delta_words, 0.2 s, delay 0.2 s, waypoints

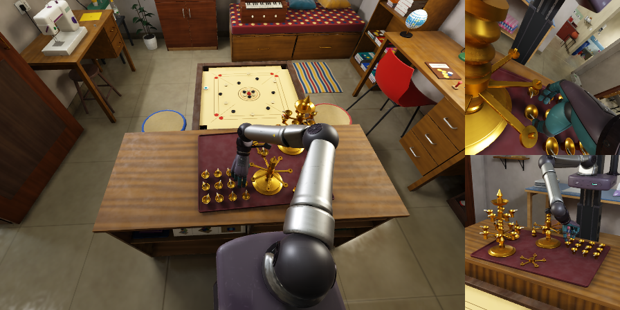R 50 866 470, -1 100 -8, -20 -8 -98, 41, tips 15 19 124, 24 75 125, 6 75 126, -10 41 66, -22 39 60. Base. Head -6 54. Camera 1713, 0 82 58, 100 0 0

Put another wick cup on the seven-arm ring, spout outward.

R right 5 down 20 tipaway 0 open 1t500500500i500499500r500500500l500500500 B500500500 E501497
